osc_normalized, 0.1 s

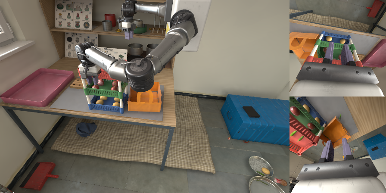R 356 -83 478, -1 0 -100, -51 -86 0, 27. L 514 345 363, 0 0 -100, 99 -11 0, 24. Base. Camera 230 1005 813, -1 -77 -63, -100 -2 4

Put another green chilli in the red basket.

[-0.002, -0.015, -0.143, 0.024, 0.027, -0.028, 0.54, 0.000, 0.000, 0.000, 0.000, 0.000, 0.000, 0.49, 0.000, 0.000, 0.000]
